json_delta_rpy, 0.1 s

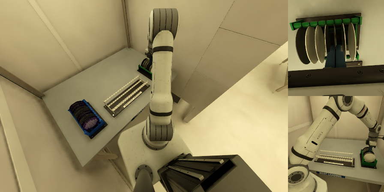R 590 -271 122, 0 0 -100, -94 -34 0, 0. Camera -13 117 682, 48 -25 -84, -46 -89 0

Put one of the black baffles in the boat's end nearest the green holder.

{"arm": {"position": {"x": 0.3, "y": 0.0, "z": 20.7}}}
